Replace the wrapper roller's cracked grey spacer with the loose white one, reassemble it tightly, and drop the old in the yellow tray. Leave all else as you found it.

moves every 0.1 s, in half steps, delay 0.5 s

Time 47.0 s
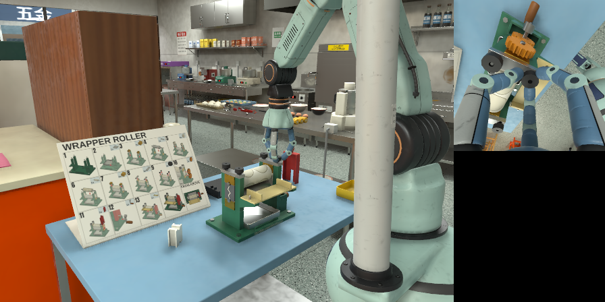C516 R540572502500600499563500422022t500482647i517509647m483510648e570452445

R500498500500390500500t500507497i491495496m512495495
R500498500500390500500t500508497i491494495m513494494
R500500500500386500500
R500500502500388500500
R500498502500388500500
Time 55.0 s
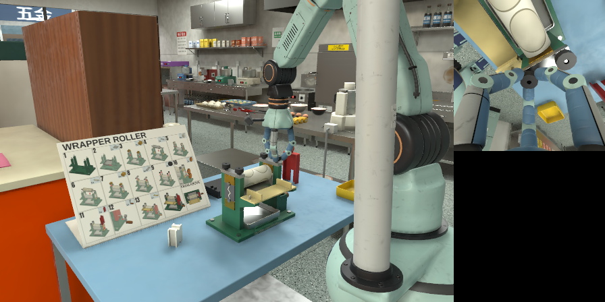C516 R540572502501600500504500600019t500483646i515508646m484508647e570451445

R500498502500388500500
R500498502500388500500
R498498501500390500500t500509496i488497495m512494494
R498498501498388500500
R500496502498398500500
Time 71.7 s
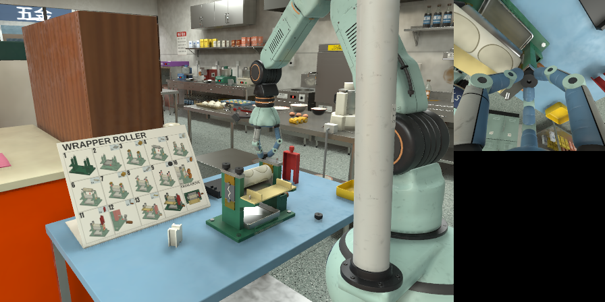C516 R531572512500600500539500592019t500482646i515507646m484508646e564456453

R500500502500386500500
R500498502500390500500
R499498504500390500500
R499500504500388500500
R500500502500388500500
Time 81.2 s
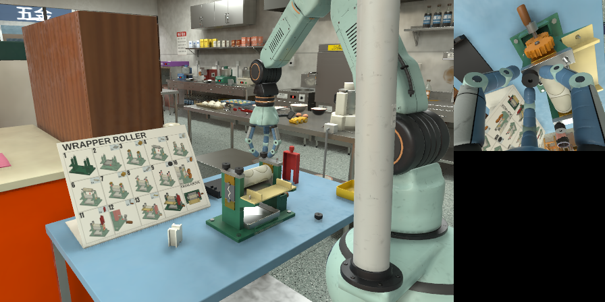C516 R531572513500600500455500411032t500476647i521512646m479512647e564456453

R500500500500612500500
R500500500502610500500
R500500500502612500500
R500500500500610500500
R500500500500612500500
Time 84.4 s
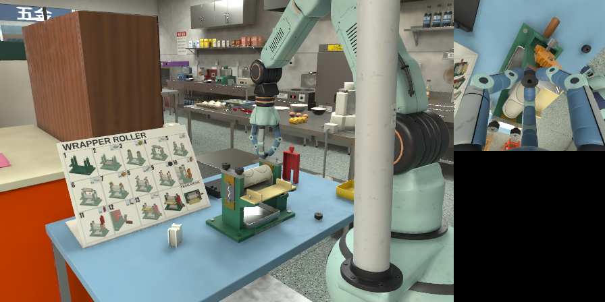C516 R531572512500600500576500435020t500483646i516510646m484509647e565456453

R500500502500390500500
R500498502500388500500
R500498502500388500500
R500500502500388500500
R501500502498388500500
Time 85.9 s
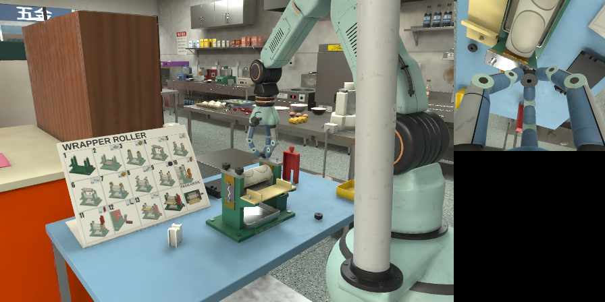C516 R531572512500600500419500558020t500482647i516508646m485509646e565456453

R500500502500388500500i490495495m509493496
R500500500500390500500
R500500500500388500500
R500500502500388500500
R500500502500390500500t500505498i495496498m505496498
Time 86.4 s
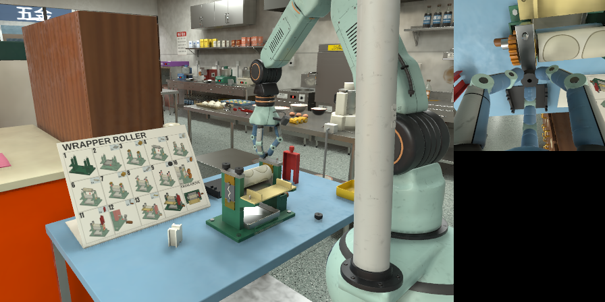C516 R531572512500600500405500468020t500483647i517508646m485510646e565456453

R500500502500388500500t500499500i500499500m501500500
R500500500500412498500t500497500i502501500m499501500
R500500500500456498500t500495500i504502500m497502500
Rt500494500i505502500m495503499
Rm496502499
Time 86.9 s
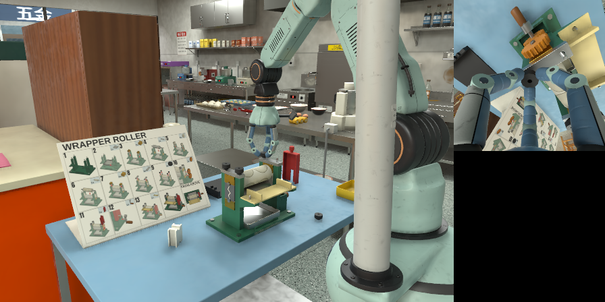C516 R531572512500600500479500402020t500483646i516510646m485510647e565456453

R500500500i501500500
R500500500500526500500m499500500
R500500500500570500500i499500500m500499500
R500500500500600500500
R500500500500608500500
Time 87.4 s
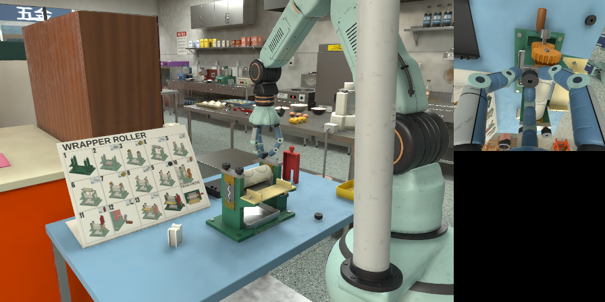C516 R531571513501600501529500404032t500477647i521512647m480513647e564456453

R500500500502610500500
R500500500502610500500
R498500500500612500500
R500500500500612500500
R500500500500612500500
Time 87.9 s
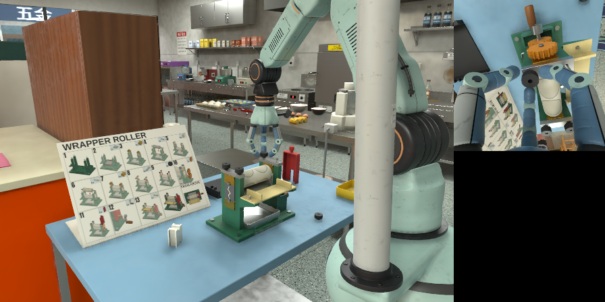C516 R531571513501600500475500403032t500476647i521512647m479512647e564456453

R500500500500612500500
R500500500500610500500
R500500500500612500500
R500500500500612500500
R500500500502612500500
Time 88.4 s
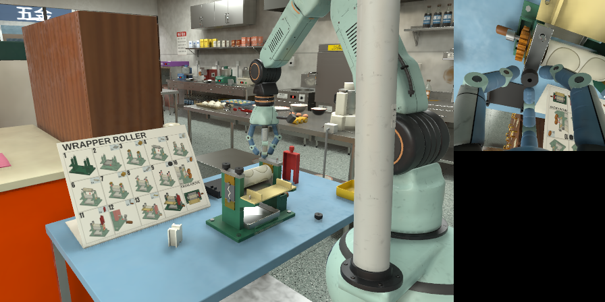C516 R531571513501600500404501473032t500476647i521512647m479512647e564456453

R500500502502612500500
R500500500500612500500
R500500500500610500500
R500500500500612500500
R500500500500612500500
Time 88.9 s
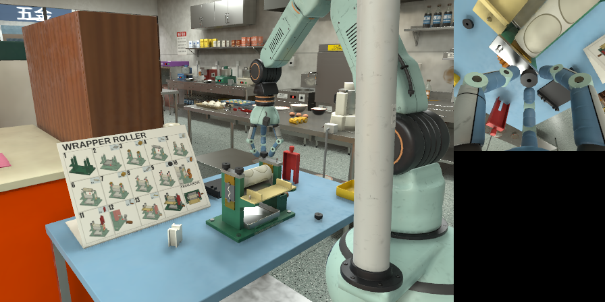C516 R531571512500600499428501569032t500476647i521512647m479512647e565456453

R500500500500612500500
R500500500502610500500
R500500500502612500500
R500500498500612500500
R500500500500612500500
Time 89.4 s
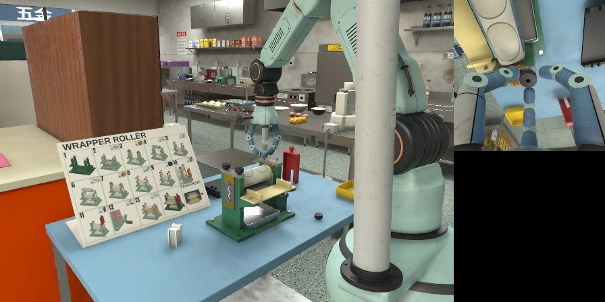C516 R531571513500600500524501597032t500476647i521512647m479512647e565456453

R500500500500610500500
R500500500500610500500
R500500500500610500500t500505500i496497500m504498500
R500500500500612498500
R500500500500588498500t500505500i496497500m504498500
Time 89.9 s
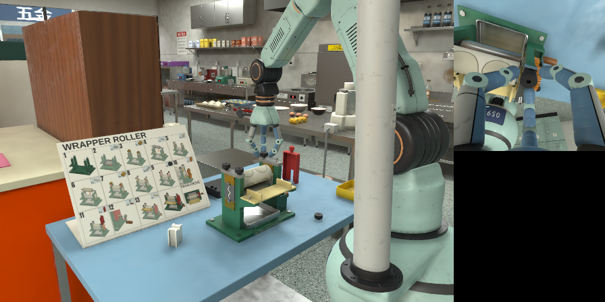C516 R531571513500600500596500528032t500476647i521512647m479512647e565456453

R500500500502542500500t500505500i495497500m504497500
R500500500t500505500i495498500m500499500
R500500500500500500500t500501500i499500500m501499500
Rt500503498i495497497m506496497
Rt500506497i491495495m510494495
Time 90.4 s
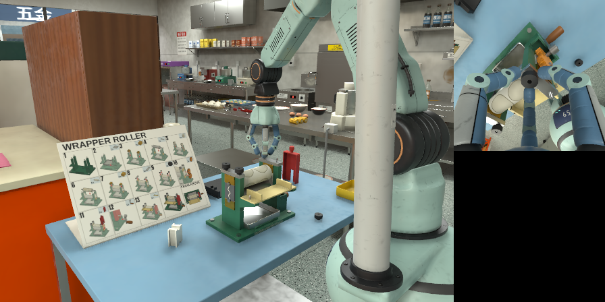C516 R531571513500600500574500433025t500480647i518510647m482511647e565456453

R500500500500476500500t500506497
R500500500500436500500i492496496
R500500500500408500500m509496496
R500500500500398500500i492495496
R500500500500396500500t500507497i491494495m511496495
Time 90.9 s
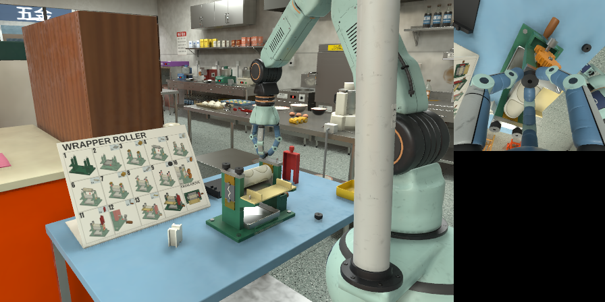C516 R531571513500600501567500425021t500483647i516509647m483510647e565456452

R500500500500398500500i490493495m512496495
R500500500500396500500t500508496m513495494
R501500502498396500500
R501500502498398500500
R500500502500398500500m512496495
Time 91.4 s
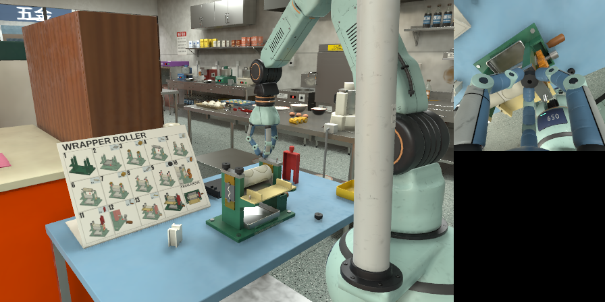C516 R531572512500600501599500485020t500483646i515509646m483509647e565456452

R500498502500396500500
R500498502500398500500
R500500502500398500500
R501500502500398500500
R500500502500398500500
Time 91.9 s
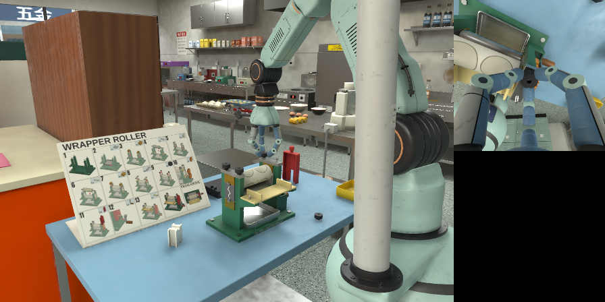C516 R531572512500600500569500573020t500482646i515508646m483509646e565456453

R500500502498398500500
R500498502498396500500
R500498502500400500500
R500498502500398500500
R500498502500398500500
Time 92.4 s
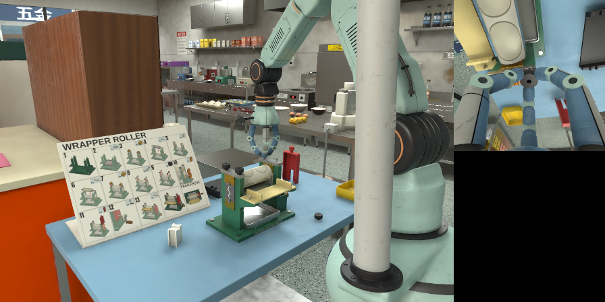C516 R531571512500600500471500596020t500482646i516508646m484509646e565456453

R500496502500398500500
R498496501500398500500i488495494
R498498500500422500500
R500500500500462500500
hold
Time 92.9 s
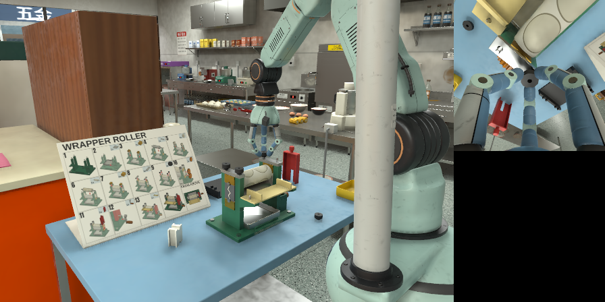C516 R531571512500600499408500538020t500483646i516507647m485510646e565456453

Rt500507497i489497495m507496496
Rt500506498i490498496m506497498
R500494500i490497496
R500484502m507496497
R499472504500506500500t500505498
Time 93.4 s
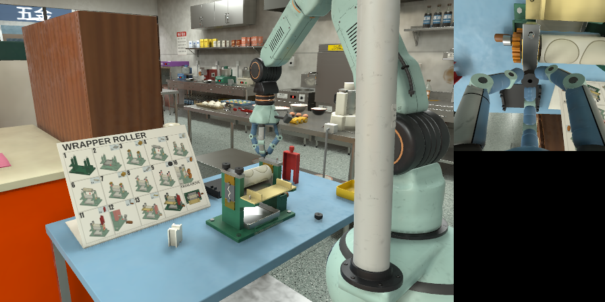C516 R531571512500600500403500474020t500483646i517507647m485510646e565456452

R499466506500514500500
R497472520500526500500
R496484542500540500500
R495504563500558500500
R493524579500578500500
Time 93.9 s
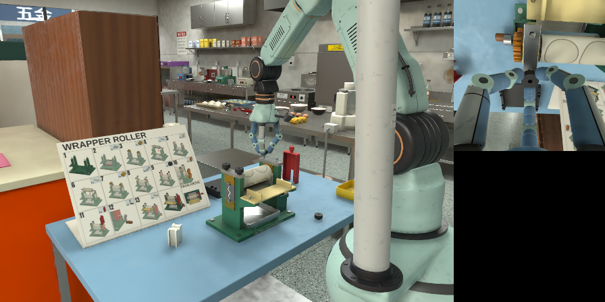C516 R531568513500600500403500475020t500483646i516509647m484510647e566455451

R493542579500592500500t500506497i490495495m510495495
R496554569502594500500t500507497i488494494m511495495
R498562553502594500500t500508497
R496570540502596500500m511495495
R497574528502594500500
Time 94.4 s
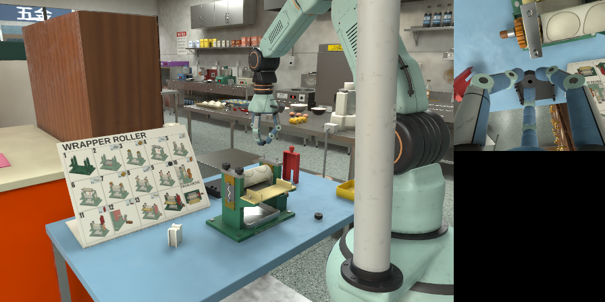C516 R530565523500600499401500514020t500483646i516509647m484510647e563460459

R497582520502596500500
R500584510502594500500
R501588504502594500500
R500588500502590500500
R500586500502580500500
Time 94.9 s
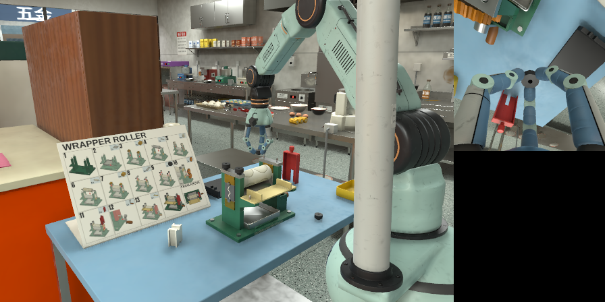C516 R529583539500600499457501590020t500484646i516509647m484510647e559473474

R500578500502566500500
R500560500502544500500
R500542498502524500500
R500530498500510500500t500506497i489495495m509495496
R500518500t500503499i495497498m505498498
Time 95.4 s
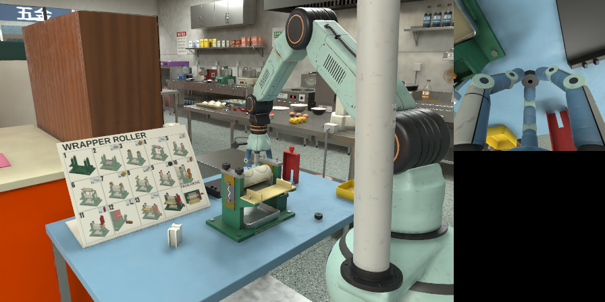C516 R529607541500600499539501592020t500484646i516509647m484510647e555485483

Rt500501500i499500500m501500500
Rt500498500i502501500m498501500
Rt500496500i504502500m497502500
Rt500492500i506504500m494504500
Rt500493500
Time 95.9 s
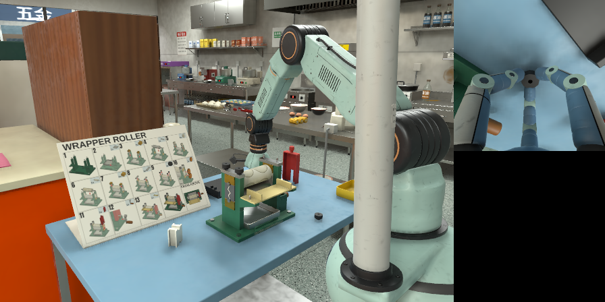C516 R529618541500600500559500581020t500483646i516509647m484510647e553492487

Ri503502500m497501500
Rt500499500
hold
hold
R500474500t500498500i501501500m499500500
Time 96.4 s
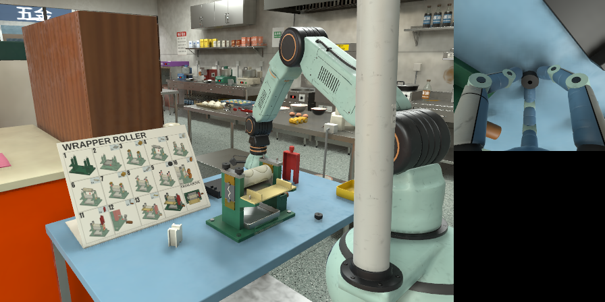C516 R529618541500600500558500581031t500477647i521511647m480513647e553492487

R498444500500504500500
R495414497500512500500
R490400491500520500500
R478394482500526500500
R464402471500530500500
R448408459498534500500
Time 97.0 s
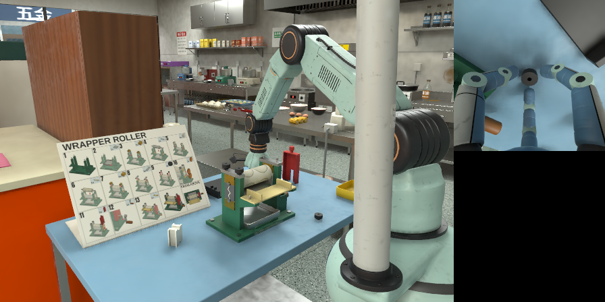C516 R528610541499600500560500580037t500473647i523513647m477513647e554488485

R437414444498536500500
R435426429500538500500
R436432417500540500500
R443442404498540500500
R451448398498540500500
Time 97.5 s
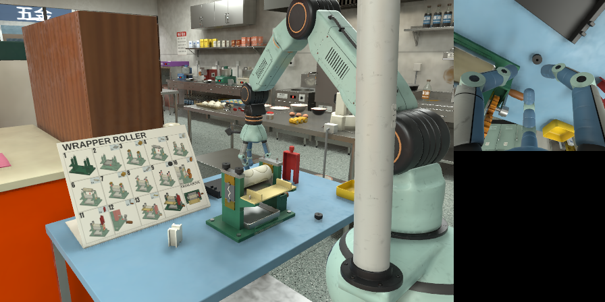C516 R521585535499600501578500563038t500473647i523514647m477513647e555473472

R464450395498538500500
R475454391498534500500
R485472400498526501500
R493494418498520501500
R499516446498514500500
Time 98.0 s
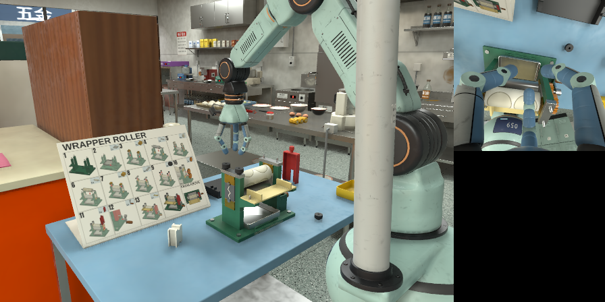C516 R505568511500600501595500531038t500473647i523514647m477513647e554461454

R500530473498510500500
R500524490
R500510498500502500500
hold
hold
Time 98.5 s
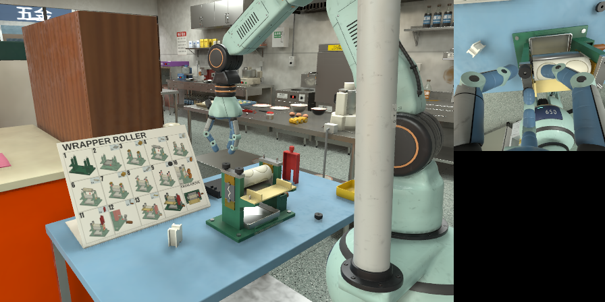C516 R501563487500600501600500508038t500473647i523514647m477513647e558454441

R498514500
R498530500498500500500
R500534498
R500526500
R500514500
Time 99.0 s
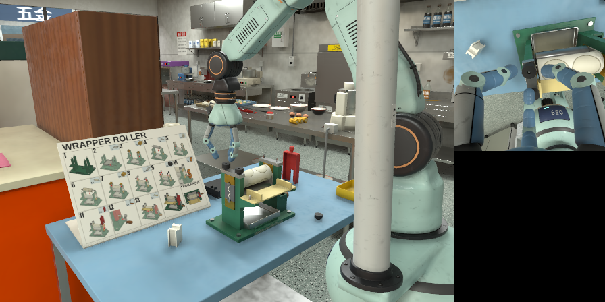C516 R501566486500600501600500505038t500473647i523514647m477513647e557454441

hold
hold
Rt500505500i495497500m505497500
hold
Rt500505500i495497500m506497500
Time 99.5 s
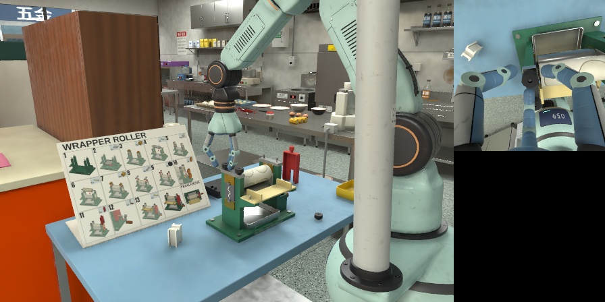C516 R501573486500600500600500505038t500473647i523514647m477513647e554456444

Rt500505500i495497500m506497500
Rt500505500i495497500m506497500
Rt500505500i495497500m502499499
R500500500t500505500i499499499m501500499
Rt500501499i496498498m505498498
Rt500504498i492496496m510495496
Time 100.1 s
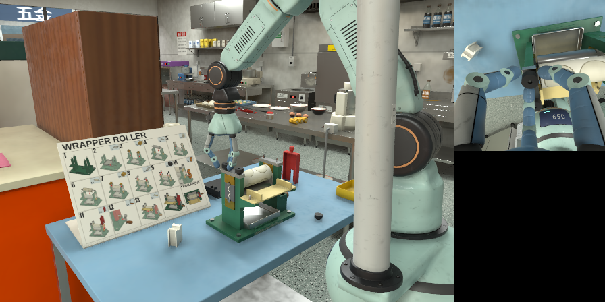C516 R501573486500600500600500505027t500478647i518511647m482510647e554456444

Rt500506497i490494495m512493495
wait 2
R500500502500454500500t500509496i487493493m514493493
R500500502500408500500t500510495i485492492m516492492
R500500500500392500500m517493492
R500498500500390500500t500511494i485489491m520494490
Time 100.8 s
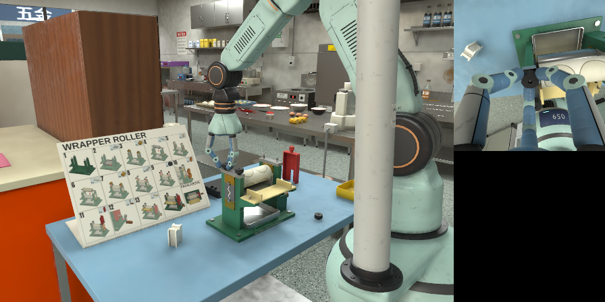C516 R501573486500600500600500505020t500483647i516509647m484509647e554456444

R500498500500390500500t500512494i484488490m522494489
R500498502500390500500t500514493i482487489m524493488
R500498502498390500500
R498498501498392500500
R498498501500390500500m523493488
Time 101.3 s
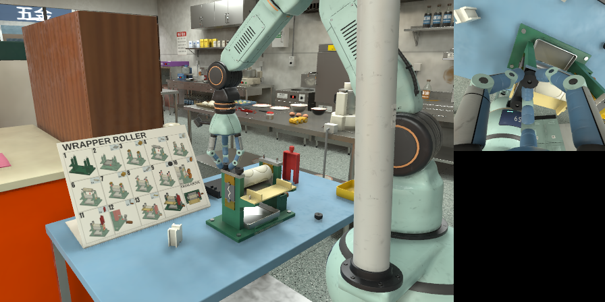C516 R501573486500600500563500578019t500483646i514510646m483506647e554456443

R498498501500390502500
R498498501500390502500
R498498501500390500500
R498498501500392500500
R498498501500392500500i481488488m523494488
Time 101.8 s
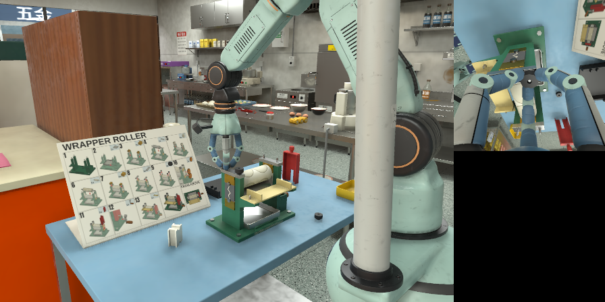C516 R501573486501600500475500597018t500483646i515509646m484507647e554456443

R498498501500390500500
R496498501500392500500
R496498499500392500500
R498498500500390500500
R498498500500390500500
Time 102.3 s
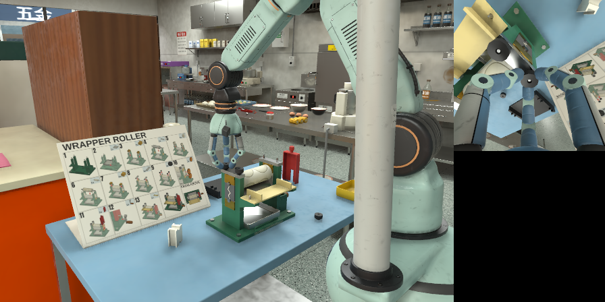C516 R501573486500600500402500518018t500483646i516508647m485507647e554456443

R498498500500390498500
R498498500500392498500i479490488m520493489
R498500500500392500500
R500498500500390500500
R500498500500392500500t500511495i483492492m515494493
